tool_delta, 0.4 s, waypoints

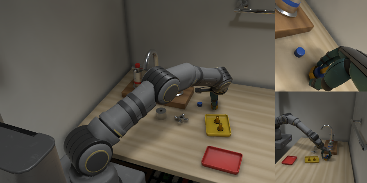R 256 740 1016, 0 100 0, 21 0 98, 32, tips 12 17 105, 18 61 105, 4 61 105. Base. Camera 763, -4 54 84, 100 8 0

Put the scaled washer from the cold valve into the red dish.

R580528417500500484508t501496500i500505500m500505500 B500500500
